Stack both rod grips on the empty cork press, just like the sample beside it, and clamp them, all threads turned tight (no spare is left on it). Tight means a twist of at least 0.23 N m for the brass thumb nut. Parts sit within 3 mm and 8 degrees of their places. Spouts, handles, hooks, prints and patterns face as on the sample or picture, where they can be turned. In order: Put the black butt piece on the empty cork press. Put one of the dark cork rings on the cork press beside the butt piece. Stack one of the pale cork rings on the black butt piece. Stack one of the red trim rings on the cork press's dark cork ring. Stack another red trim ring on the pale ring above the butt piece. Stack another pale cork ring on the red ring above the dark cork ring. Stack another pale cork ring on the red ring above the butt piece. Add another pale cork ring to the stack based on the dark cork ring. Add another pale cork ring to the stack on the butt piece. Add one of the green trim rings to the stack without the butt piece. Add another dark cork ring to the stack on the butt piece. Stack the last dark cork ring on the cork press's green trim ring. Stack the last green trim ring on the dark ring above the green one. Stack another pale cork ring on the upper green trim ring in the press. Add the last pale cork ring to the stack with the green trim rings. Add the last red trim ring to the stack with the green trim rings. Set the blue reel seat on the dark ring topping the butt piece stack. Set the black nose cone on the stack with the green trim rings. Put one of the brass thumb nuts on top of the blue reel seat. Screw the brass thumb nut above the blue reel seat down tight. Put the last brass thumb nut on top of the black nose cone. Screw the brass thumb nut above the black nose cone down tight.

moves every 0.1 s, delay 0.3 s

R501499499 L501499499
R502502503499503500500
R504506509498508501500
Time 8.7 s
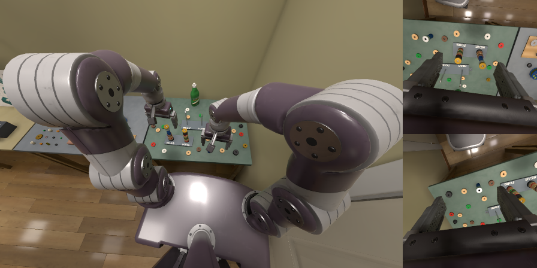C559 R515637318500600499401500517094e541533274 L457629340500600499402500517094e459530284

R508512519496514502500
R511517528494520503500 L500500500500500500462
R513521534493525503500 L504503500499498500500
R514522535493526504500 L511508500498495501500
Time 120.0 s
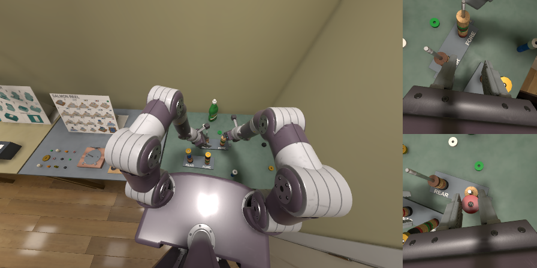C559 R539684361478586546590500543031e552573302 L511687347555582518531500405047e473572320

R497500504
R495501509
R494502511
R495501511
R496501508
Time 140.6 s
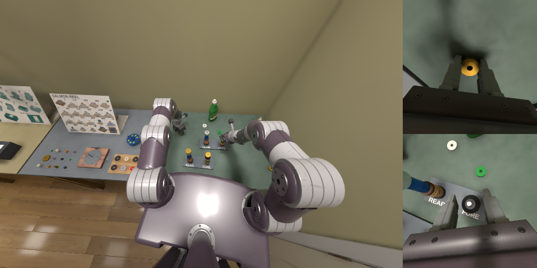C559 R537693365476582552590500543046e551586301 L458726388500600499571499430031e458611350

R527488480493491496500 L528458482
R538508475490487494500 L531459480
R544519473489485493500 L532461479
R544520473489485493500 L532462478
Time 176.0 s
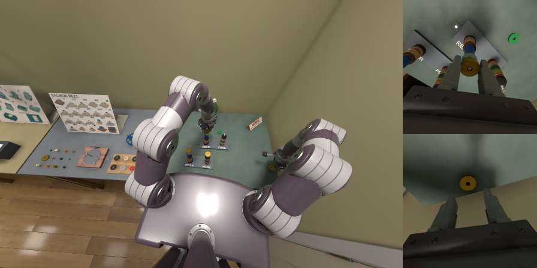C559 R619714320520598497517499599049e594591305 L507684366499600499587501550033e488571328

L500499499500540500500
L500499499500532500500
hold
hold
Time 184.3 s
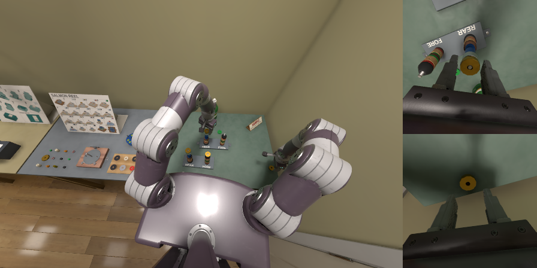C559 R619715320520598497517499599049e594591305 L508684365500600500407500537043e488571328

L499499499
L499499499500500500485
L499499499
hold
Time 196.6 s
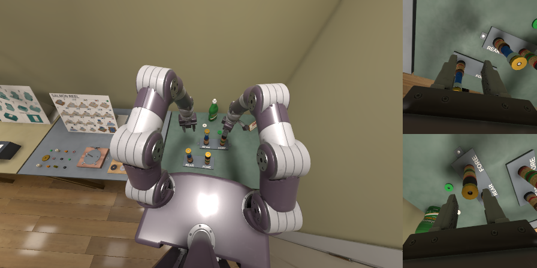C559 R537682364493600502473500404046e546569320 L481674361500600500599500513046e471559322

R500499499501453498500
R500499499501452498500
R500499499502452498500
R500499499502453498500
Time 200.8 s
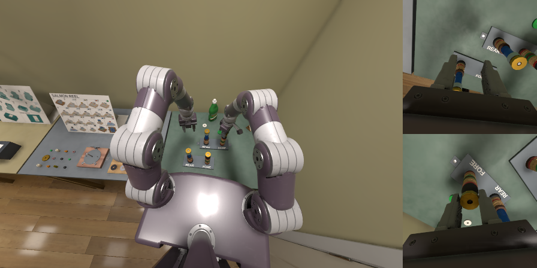C559 R537690364500600500422500437033e543576323 L481674361500600500599500513046e471559322

R500501499500556501500
R500501499500556501500
R500501499500557501500
R500501499500557501500
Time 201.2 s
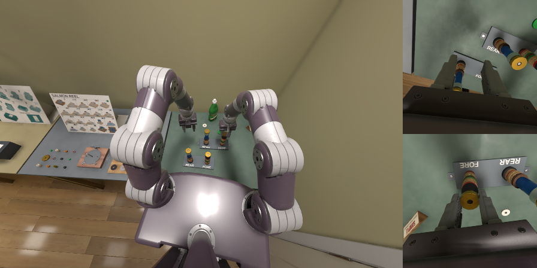C559 R537690364500600500401500514033e543576323 L481674361500600500599500513046e471559322

R500501499501556501500
R500501499501556500500
R500501499500557500500
R500501499500556501500
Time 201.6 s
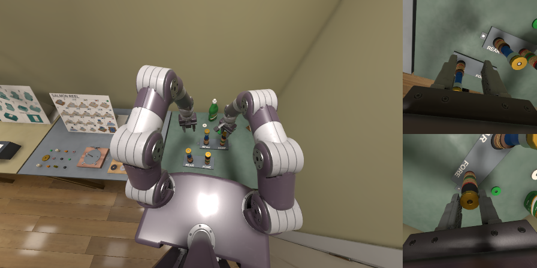C559 R537690364500600499442500582033e543576323 L481674361500600500599500513046e471559322

R500501499501556501500
R500501499500557500500
R500500499500557500500
R500500499501556500500
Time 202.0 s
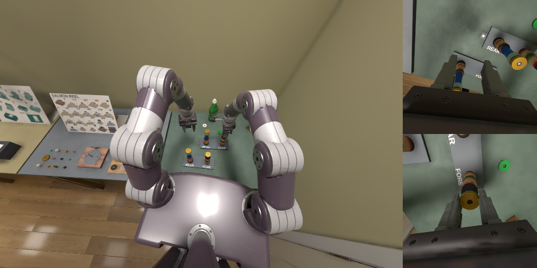C559 R537690364500600500520500598033e543576323 L481674361500600500599500513046e471559322

R500500499500553501511
R500500499500534501500
hold
hold
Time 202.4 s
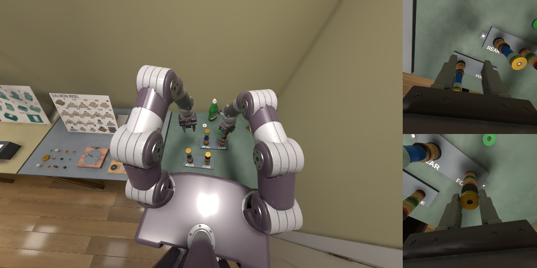C559 R537690364500600500585500553033e543577323 L481674361500600500599500513046e471559322

R500499498501496499500
R500499498501477499500
R500499499500456500500
R500499499500444500500
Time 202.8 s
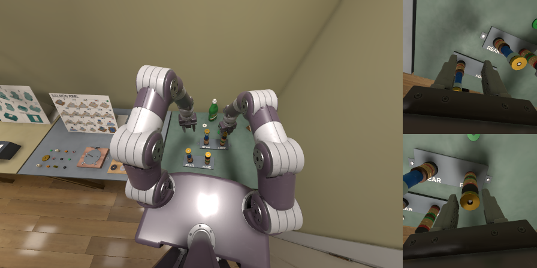C559 R537690364500600500593500536044e543577323 L481674361500600500599500513046e471559322

R501499499500442500500
R501499499500443499500
R500499499500443499500
R500500499500442500500
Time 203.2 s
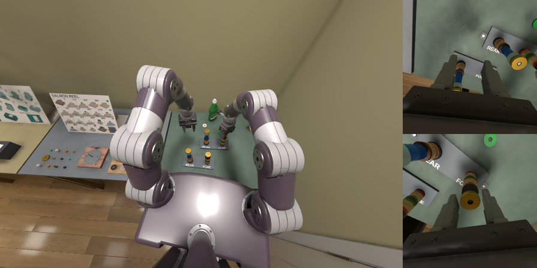C559 R537690364500600500555500584044e543576322 L481674361500600500599500513046e471559322

R500499499500442500500
R500499499500442500500
R500499499500443500500
R500500499500443500500
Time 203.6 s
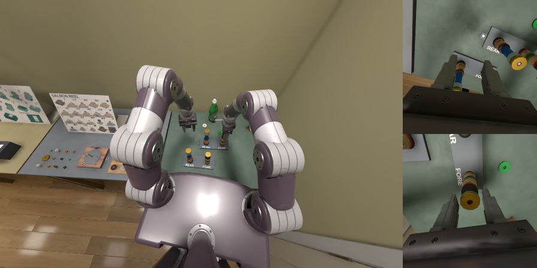C559 R537690364500600500475500597044e543577323 L481674361500600500599500513046e471559322

R500499499500443499500
R500499499500442499500
R500499499500442500500
R501499499500443500500
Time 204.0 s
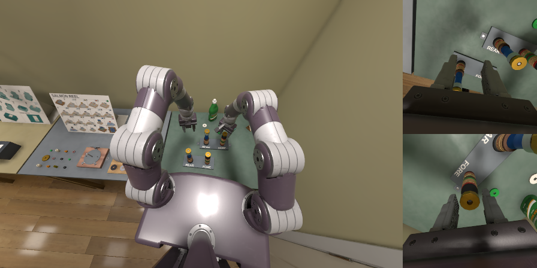C559 R537690364500600500411500546044e543577323 L481674361500600500599500513046e471559322

R501499499500443500500
R500499499500443500500
R500499499500442499500
R500499499501442499500
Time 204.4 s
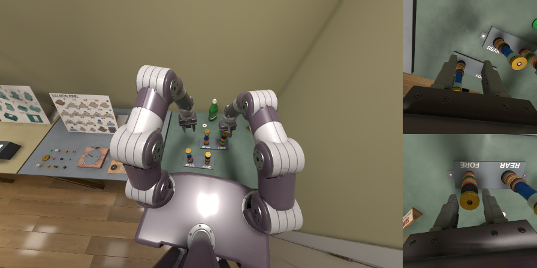C559 R537690364500600500406500465044e543577323 L481674361500600500599500513046e471559322

R500499499501443500500
R500499499500443500500
R500499499500442499500
R500500499500443499500
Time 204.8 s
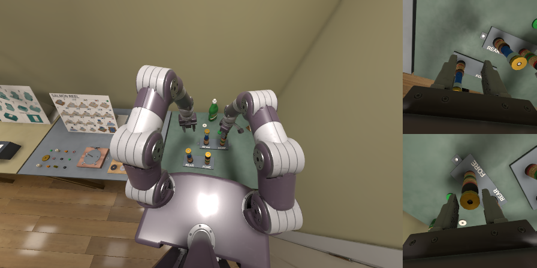C559 R537690364500600500463500407044e543577322 L481674361500600500599500513046e471559322

R500500499500443500500
R500499499500442500500
R501499498500442500500
R501499498500443500500
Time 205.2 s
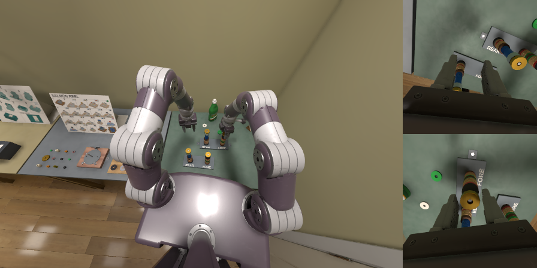C559 R537690364500600500544500410044e543577323 L481674361500600500599500513046e471559322

R500499499500447500500
R500499499501465500500
hold
hold
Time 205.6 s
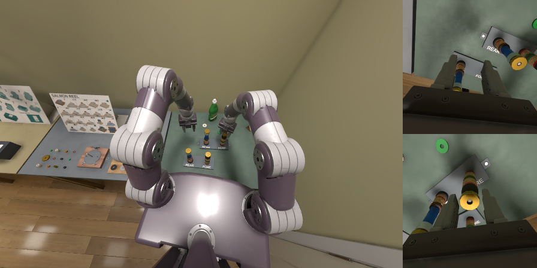C559 R537690364500600499596500472044e543577322 L481674361500600500599500513046e471559322

R500499499500500500485
hold
hold
hold
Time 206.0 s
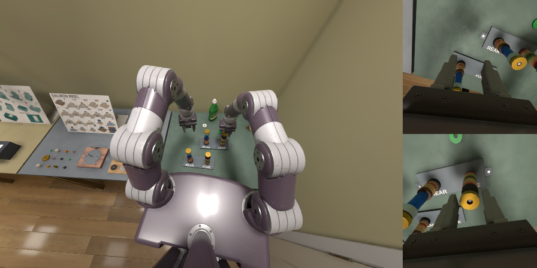C559 R537690364500600500600500493043e543577322 L481674361500600500599500513046e471559322

R500499499500501500495
hold
hold
R500499499500523500500
R500499499500546500500
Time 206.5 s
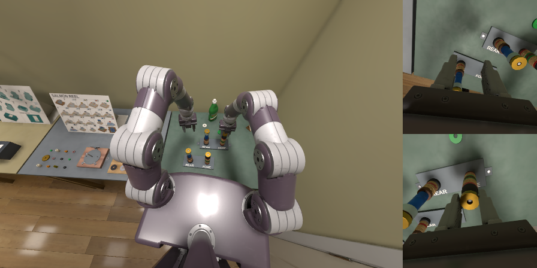C559 R537690364500600500600500492033e543577322 L481674361500600500599500513046e471559322

R500499499500557500500
R500499499500557501500
R500499499500558501500
R500499499500557501500
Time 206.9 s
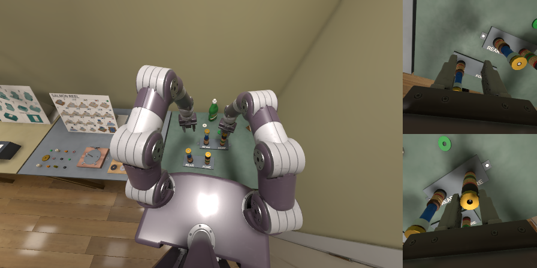C559 R537690364500600500582500443033e543577322 L481674361500600500599500513046e471559322

R500499499500558500500
R500499499500558500500
R500499499500558501500
R500499499500557501500
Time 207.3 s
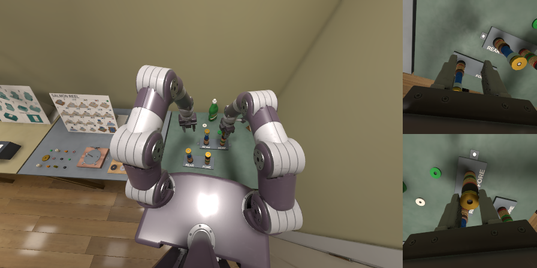C559 R537690364500600500513500401033e543577322 L481674361500600500599500513046e471559322

R500499499500557500500
R500499499500557500500
R500499499500557501500
R500499498500558501500
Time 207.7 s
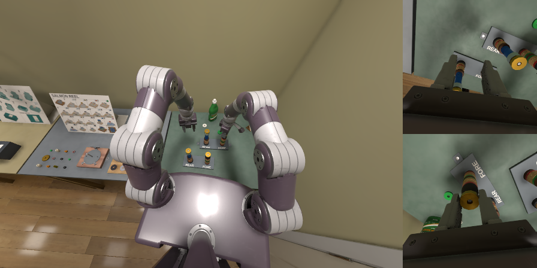C559 R537690364500600500435500424033e543577322 L481674361500600500599500513046e471559322

R500499498500558500500
R500499498500558501500
R500499498500558501500
R500499498500558501500
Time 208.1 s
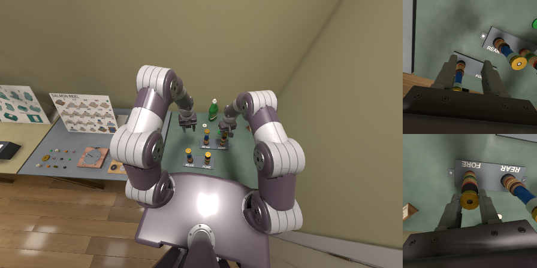C559 R537691364500600500400500497033e543577322 L481674361500600500599500513046e471559322

R500499498500557501500
R500499498500558501500
R500499499501558501500
R499499499501557500500
